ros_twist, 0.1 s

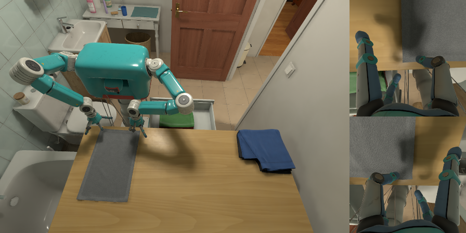R 313 -99 895, 5 5 -100, -71 -70 -7, 48, tips 0 -31 123, 92 0 112, 0 31 123, -92 0 112. L 313 153 895, 5 -5 -100, 71 -70 7, 49, tips 0 31 123, 91 0 113, 0 -31 123, -96 0 109. Base. Camera 884 376 1881, -57 2 -82, -3 100 4

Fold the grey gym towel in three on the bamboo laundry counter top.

right_twist: {linear: {x: -0.003, y: 0.000, z: -0.053}, angular: {x: 0.00, y: 0.01, z: 0.09}}
right_gripper: {position: 0.048}
right_thumb: {thumb_x: 0.000, thumb_y: 0.000, thumb_z: 0.000}
right_index: {index_x: 0.000, index_y: 0.000, index_z: 0.000}
right_middle: {middle_x: 0.000, middle_y: 0.000, middle_z: 0.000}
right_ring: {ring_x: 0.000, ring_y: 0.000, ring_z: 0.000}
left_twist: {linear: {x: 0.008, y: 0.000, z: -0.053}, angular: {x: 0.00, y: 0.00, z: 0.00}}
left_gripper: {position: 0.048}
left_thumb: {thumb_x: 0.000, thumb_y: 0.000, thumb_z: 0.000}
left_index: {index_x: 0.000, index_y: 0.000, index_z: 0.000}
left_middle: {middle_x: 0.000, middle_y: 0.000, middle_z: 0.000}
left_ring: {ring_x: 0.000, ring_y: 0.000, ring_z: 0.000}
cmd_vel: {linear: {x: 0.000, y: 0.000}, angular: {z: 0.00}}
